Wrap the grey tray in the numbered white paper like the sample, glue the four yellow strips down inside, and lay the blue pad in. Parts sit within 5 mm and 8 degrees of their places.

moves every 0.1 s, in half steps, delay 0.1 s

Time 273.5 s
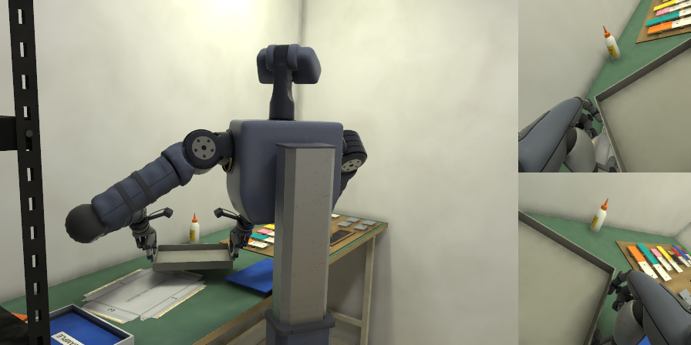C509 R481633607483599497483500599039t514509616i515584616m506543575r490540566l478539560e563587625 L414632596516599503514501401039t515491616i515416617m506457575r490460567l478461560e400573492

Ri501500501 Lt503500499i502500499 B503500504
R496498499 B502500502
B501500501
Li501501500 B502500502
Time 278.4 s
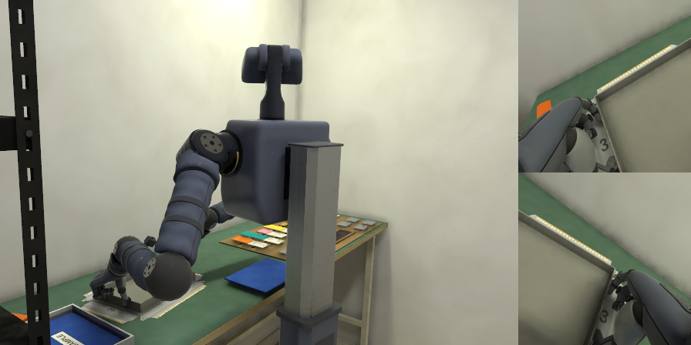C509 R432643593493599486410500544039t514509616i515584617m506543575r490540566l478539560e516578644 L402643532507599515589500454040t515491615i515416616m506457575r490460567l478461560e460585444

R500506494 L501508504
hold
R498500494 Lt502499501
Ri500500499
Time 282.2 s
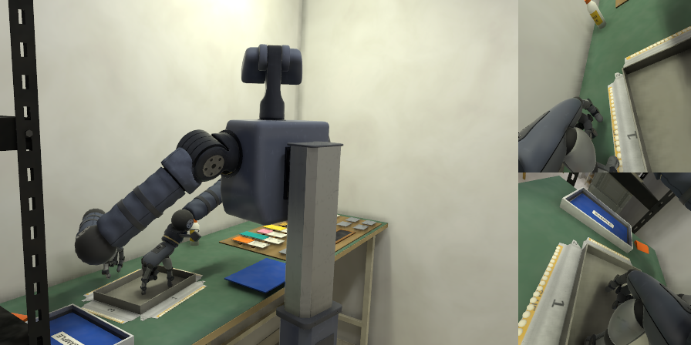C509 R426643558499600499428499430053t515501625i515593625m506543575r490540566l478539560e490564632 L385642579499599489489488401039t515490616i515416616m506457575r490460567l478461560e408585487

R501514502e505516496
Re504510499
Rt501502500
hold
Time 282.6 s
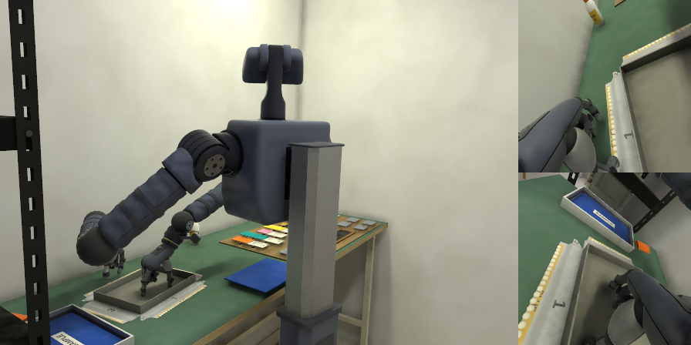C509 R426644558499600499428499430054t515499624i515593625m506543575r490540566l478539560e491567632 L386643579498599489489489401039t515490616i515416616m506457575r490460567l478461560e408586487

Rt501503500
hold
Rt501504500 L500506500
L502514499
Rt501504501 L504516499
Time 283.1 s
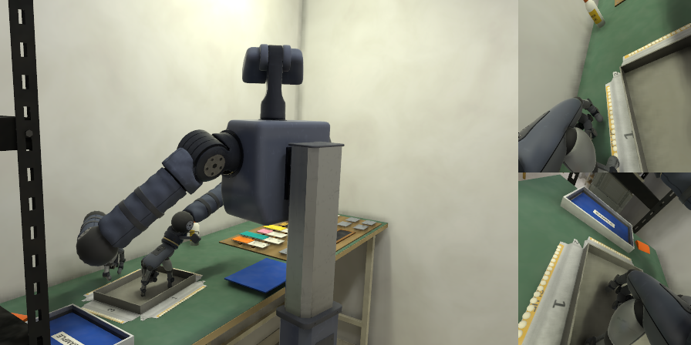C509 R426644558499600499428499430055t515499624i515593625m506543575r490540566l478539560e491567632 L386644578498599489489489401039t515490616i515416616m506457575r490460567l478461560e408586487

Rt501504501i501500500 L503510497
L505506496
Rt501505501 L507502496
L506500498
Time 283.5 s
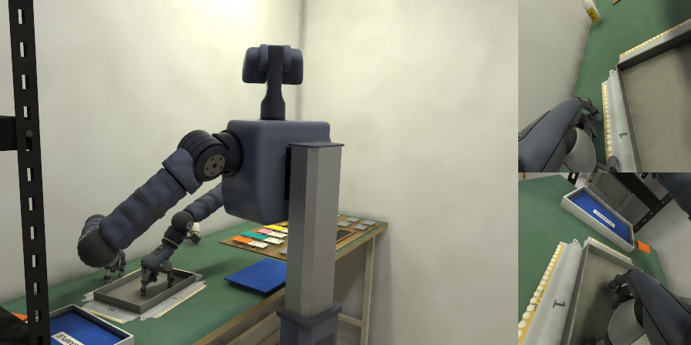C509 R426644558499600500428499430054t515499624i515593625m506543575r490540566l478539560e491567632 L387646578498599489489489401039t515490616i515416616m506457575r490460567l478461560e409587486

hold
Rt501506501 L502498499
L502492499i501501500
L502486499
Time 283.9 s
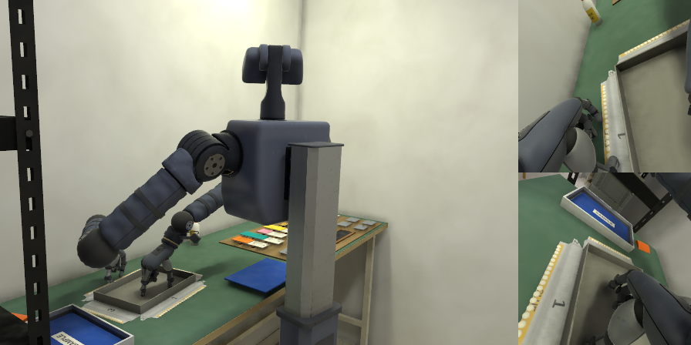C509 R426644558499600500428499430054t515499624i515593625m506543575r490540566l478539560e491567632 L387646577498599489489489401040t515490616i514415616m506457575r490460567l478461560e409586486

L504482499i502501500
Ri500499500 L508480497i502502500
Rt501507500 L511480496
Ri499499500 L515482493497502499500
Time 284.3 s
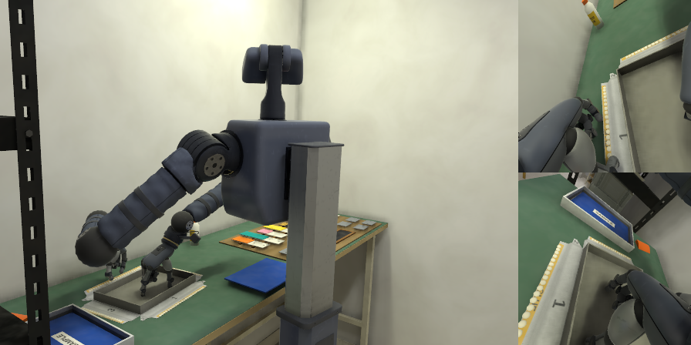C509 R426644558499600500428499430054t515499624i515594625m506543575r490540566l478539560e491567632 L388642577498599489489489401039t515490616i515415616m506457575r490460567l478461560e409585484

L516484492
Rt501507501 L516486492497500499500
L516490490i501499501
Ri500498501 L499488498502508499500t500502504i499496505
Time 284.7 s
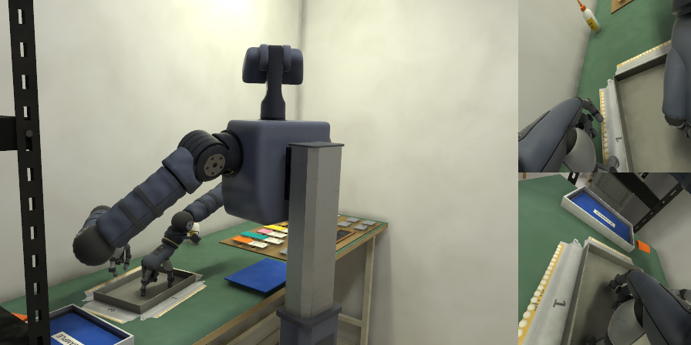C509 R426644558499600500428499430054t515499624i515594625m506543575r490540566l478539560e491567632 L392638575499599487489487401039t515490616i516417616m506457575r490460567l478461560e408584482

Rt501508501 L476486510508524499500i499497503
L460494518512532498500t500504506i499495507
L456510521511532496500t501503505i500499504
L463522517511530496500t497506504i500495503
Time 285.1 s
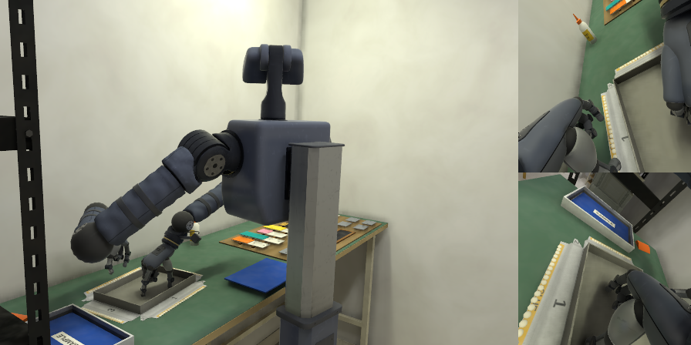C509 R426644558499600500428499430054t515500624i515594626m506543575r490540566l478539560e491567632 L388636577498600493474492404044t515493620i515411622m506457575r490460567l478461560e407582484

L472532511511526496500t499504502
Ri500498500 L483528506508516497500t501503501
Rt501508501 L492512503504506499500t501501500
hold
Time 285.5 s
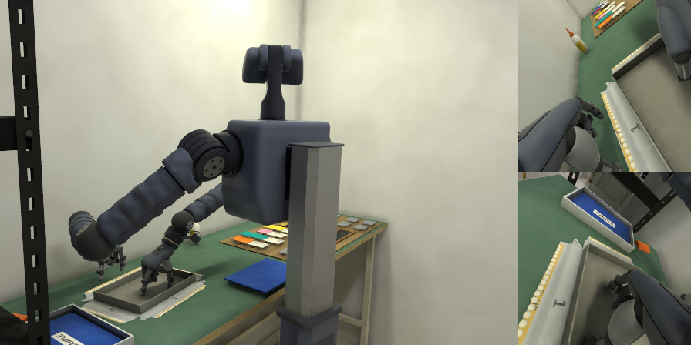C509 R426644558499600500428499430054t515500624i515594626m506543575r490540566l478539560e491567632 L383641580500600500457500410052t514499625i515406625m506457575r490460567l478461560e406585491

hold
Ri501497500
Rt502509501
hold
Rt501509502 L496504499
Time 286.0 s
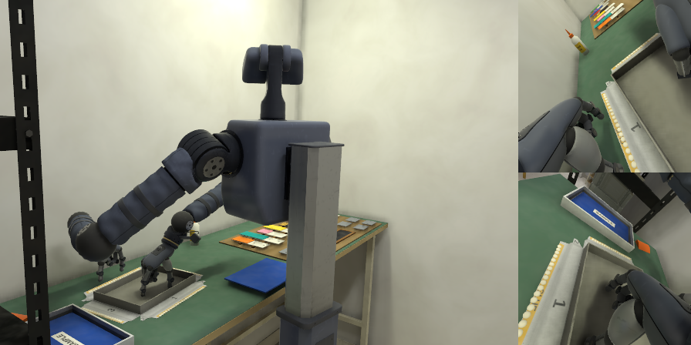C509 R426644558499600500428499430054t515499624i515594625m506543575r490540566l478539560e491567632 L383641580500600501457501410053t514499624i515406625m506457575r490460567l478461560e406585491

hold
Ri500497501
Rt501509501
Rt501503501i500497501
Rt500505501i500493501m500500498r500501499l501500499 L498504501
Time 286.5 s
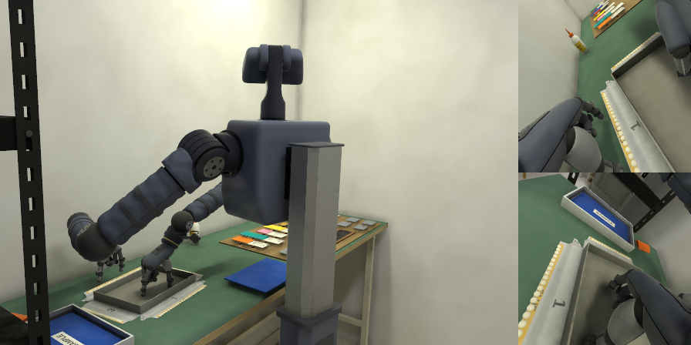C509 R426644558499600500428500430053t515500625i515593626m506543575r490540566l478539560e491566632 L382642580500600501457501410053t514499624i515406625m506457575r490460567l478461560e406585491

Rt500511501i500487501m501500497r500500497l501500497 L499512498504498499500
Rt501519500i501479500m501500497 L503520495506496498500
Rt501525500i502475499m500500497r500500497l501500497 L505516496502496499500
Rm500500497r500500497l501501497 L508506497492496503500
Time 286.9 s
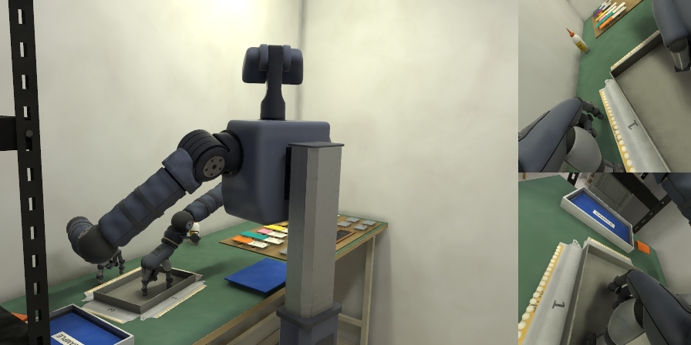C509 R426644557499600499428499430044t515504626i515583626m507543572r490540563l479539557e491567632 L383644579501600503458503409053t514499624i515406625m506457575r490460567l478461560e407586490

Rt501514500i501494500m500500497r500500497 L511498501483498506500
Rt500505500i499508501m500500497r500500497l500500498 L513494500475498508500t502500500
Rt500487498i498525500m500500505r500499503l500500502 L514492497474500511500
Rt500484498i498529499r500500504 L516490497472502511500
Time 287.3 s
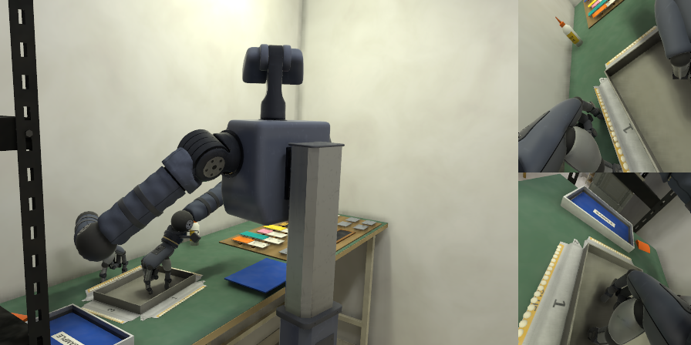C509 R426643558499600500428500430032t515511626i516573626m506543569r490539561l479539555e491566632 L386643578494599487460486410053t514500624i515406625m506457575r490460567l478461560e405584492

Rt500483497i499529497l500500503 L520490495472500511500t502500500
Rt500495499i499528496r500500502 L520490495478496510500
Rt500502500r500500502l500500502 L516486492492492503500
Rt500505501i500496501 L515482489508488497500
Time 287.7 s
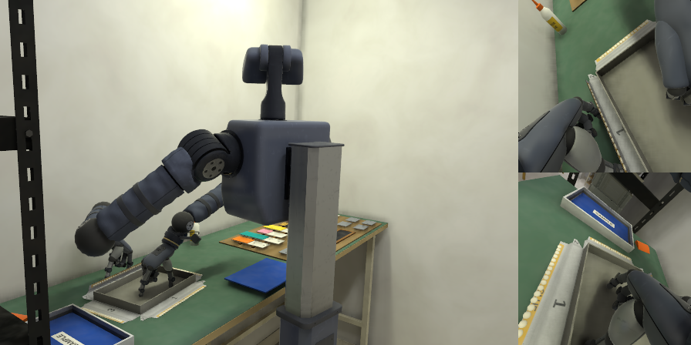C509 R426644558499600499428499430063t515495623i515603623m506543574r490539564l479539558e491567632 L389641577488595472463470412054t515500624i515406625m506457575r490460567l478461560e404583495

R503510503500500500500t500506501i500490503 L517480488515490495500t502499501
Rt499506501i500490502r500501501l500500501 L521484487516496497500
Rt500507501i501492502 L521492487511496501500
Ri501492501 L521500489508492504500t499500500
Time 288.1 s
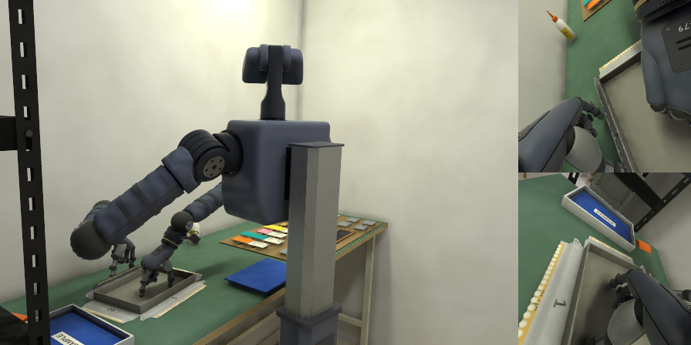C509 R426644558500600500428500430060t515496624i514598624m506543574r490540566l479539559e491567632 L394637574491598482468480407053t516499625i515406625m506457575r490460567l478461560e406582485

Rt500508501i501492501 L518506492510484505500
Rt500509501i501491501 L512512492516476505500
Rt500510501 L508516491525480504500t501500499
Ri501492502 L504516492530488502500
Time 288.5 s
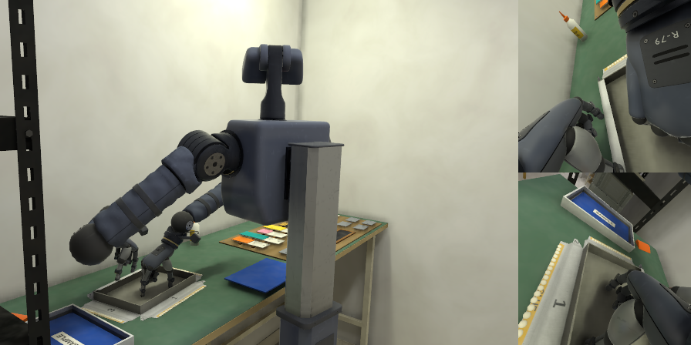C509 R426644558500600500428499430057t515497624i515595625m506543574r490540566l479539560e491567632 L397639573490599490481488403053t514500625i515406625m506457575r490460567l478461560e408582478

Rt500510501 L500514494531500498500
R501512504 L496514495528510497500
L491512499521516499500
L490506501513518500500
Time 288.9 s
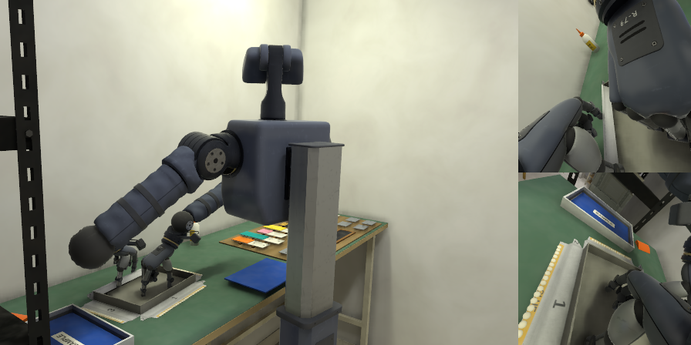C509 R426644558499600499428499430052t515501624i515593626m506543574r490540566l479539560e491567632 L397641572491599512479510403054t516500624i515406625m506457575r490460567l478461560e412580469

Rt499507501 Lt499500501i500501501
hold
Rt499506501
Lt497499500
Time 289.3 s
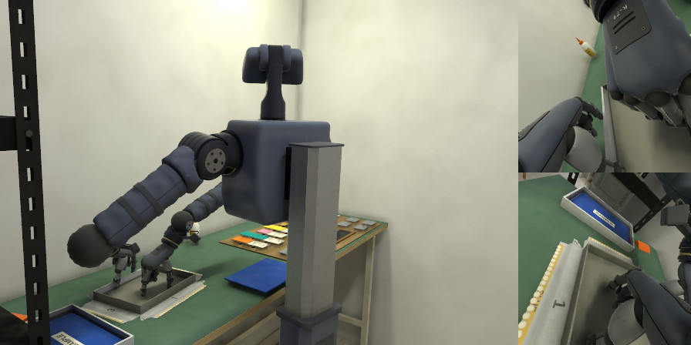C509 R426644558500600500428499430051t515502625i515592626m506543574r490540566l479539560e491567632 L397641572492598516473513405054t517500625i515406626m506457575r490460567l478461560e412579468

Rt499505500 Lt498496500i500503500m500500499r500500499l501500499
Ri501496500 Lt499490501i501509501m500500497r500500497l501500497
Rt499504500 Lt499484501i501515501
Lt499487500i501511500m500500497r500500497l501500497
L499502503500502500500t498494500i501504500m500500497r500500497l501500497
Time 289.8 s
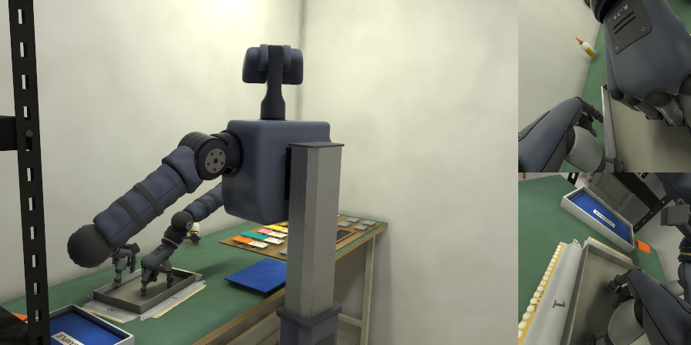C509 R426644558500600500428499430051t515502624i515592625m506543574r490540566l479539560e491567632 L397641572492598516473513405041t518492626i515416627m506457572r490460564l479461557e412579468

Ri500497500 Lt497500500i501499500m500500497r500500497
Rt498504500 Lt496503500i500496500m500500497r500500497l500500498
Rt498503501 Lt496504499i500496499m500500497r500499498l500499499
Ri500497501 Lt496504499i500495499m500499499l499499500
Lt497505499m500500501r499499501
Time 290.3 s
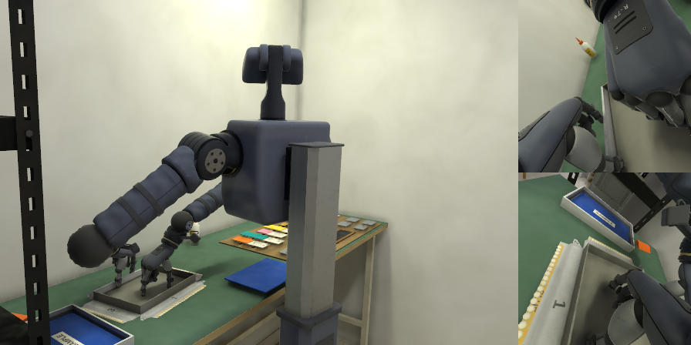C509 R426644557500600500428500430051t515502625i515592625m506543574r490540566l479539560e491567632 L397642572492598516473513405042t518492625i514414626m506457567r491460560l479460554e412579469

Rt499502500i501498501 Li501496500m500500503r499500502l500500502
Lt497504500
Ri501499500 L498490501496496499500t497504500i501497500m500500502r500500502
Rt498500500i500501500 L499474503491486499500t497505500i500497500m500500503r500500502l500500502
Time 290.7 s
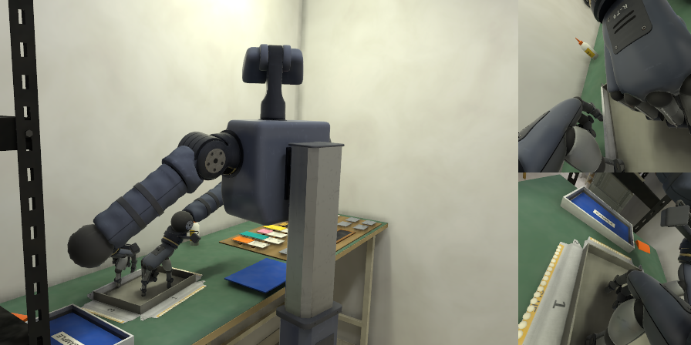C509 R426644558499600499428499430051t515502625i515592626m506543574r490540566l479539560e491567632 L397641572492598516473513405048t518496625i515410626m506456570r490459561l478460556e412579469

R501500504t498498500i500503500e509510503 L499462503489484498500t498505500i500496500m500500504r500500502l501501503
R502480506e514510510 L499454503488490496500i500496500r500500502
R501452502t500497500i500503500e509496514 L499464503491494497500r500500502l500500502
R500434500t501498500i500501500e502476518 Lt500501500i500501500r500501502l500500501
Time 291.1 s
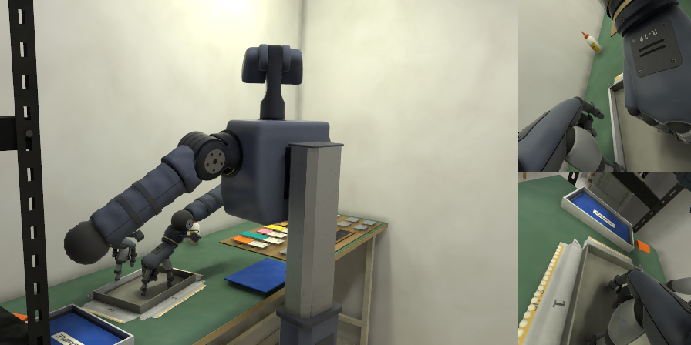C509 R426642558500600500428500430054t514500625i515594626m506543574r490540566l479539560e492568633 L397634573493599508482506402056t515502625i515405626m506457573r490459564l479461559e410577469

R518438492499500503500t502505499i500493497e505476521 L513488494499504496500t500499500i500503500
R545454478497502503500t501509493i500490492 L527474487496508495500t500488501i500513501m500500498r500500499l501500499
R564472470494502506500t501509492i500493494 L540478482494510494500t500499500i500502500m500500501r500500501l501500500
R571488467494500506500t500508500i500493500m500500499r500500499l500500499 L546500480493512492500t500490500i500511500m500500499r500500499l500500499
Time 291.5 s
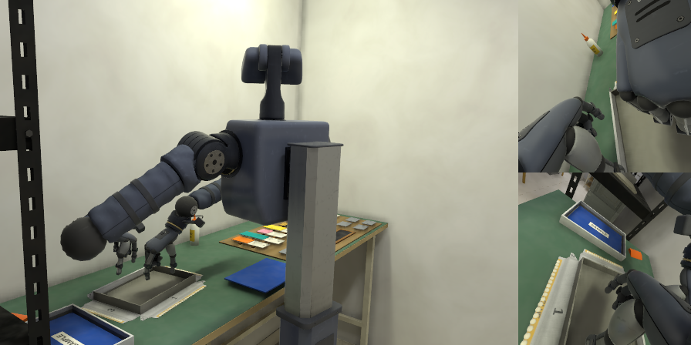C509 R432629555497600498428497431043t515507621i515586620m506543574r490540566l479539560e497566638 L400629571495600504479503402047t515496626i515412626m506456573r490460565l479461559e408574468

R571508467494500506500t500498502i500499497m500500501r499500500l500499500 L540526482496512493500t500504499i500494499m500500501r500500501l500500501
R566526469493502504500t500500496m500500501 L523546488496508495500
R550546475495500504500t500507496i500496500m500500499r500500499l500500499 L511558494
R531566485t500517495i501487500m500500497r500500497l501500497 L504560499
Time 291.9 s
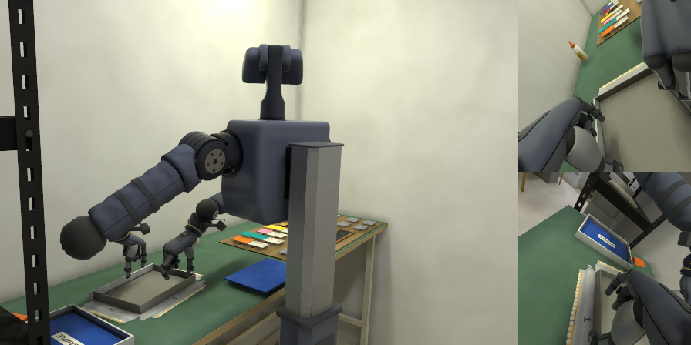C509 R445630548493600493427490432040t516509620i515583617m506543574r490540566l478539560e504575639 L407634567500600501473501404050t515497625i515409626m506456574r490460566l479461560e409575467

R513564494498500501500t500499500i500499499m499500500r501500500l501500500 L502552499
R502544499t500501500i500498497m500500499r500500499l501500500 L500536500
R499522503t501504500i501495497m500500497r500500497l500501498 L500520500
Rt500494498i500506500m500500501r500500501l500500501
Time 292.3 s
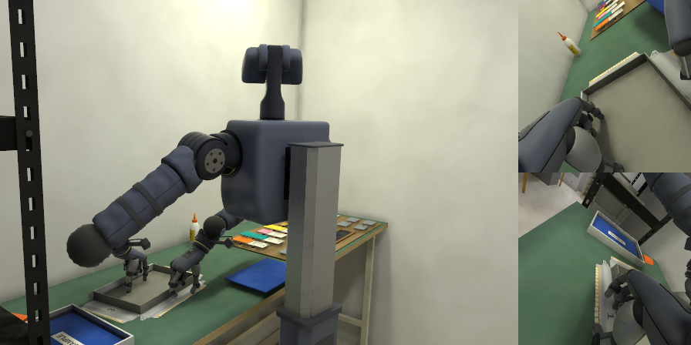C509 R449643546492599492428488432029t515516618i516577616m506543572r490540564l479539558e510583636 L408644567500600501473501404054t515501624i515407625m506456574r490460566l479461560e412579469

R498504501t498491498r500500502
Rl500500502 Lt500498500
R498500501r500500501l500500501
hold
